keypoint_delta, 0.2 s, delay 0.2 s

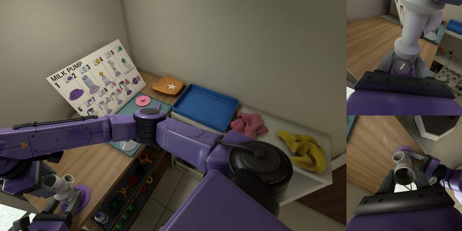R -360 478 154, 0 100 2, 43 1 -90, 50. L -361 600 152, 1 32 95, 100 0 -1, 55. Base. Camera 1402, 0 76 66, 100 0 0

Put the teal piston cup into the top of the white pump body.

R500500500492500517507501484 L500499497516501500484501500 B500500500
